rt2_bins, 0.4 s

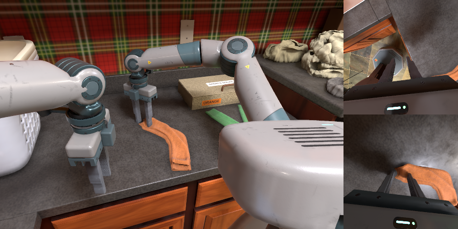R 664 -227 14, -6 -2 -100, -96 -27 6, 48. L 416 63 111, 1 0 -100, 76 -65 0, 40. Base. Camera 65 163 524, 61 -56 -55, -66 -75 2

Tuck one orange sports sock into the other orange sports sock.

0 110 124 141 129 126 128 251 128 128 128 128 128 128 175 128 128 128
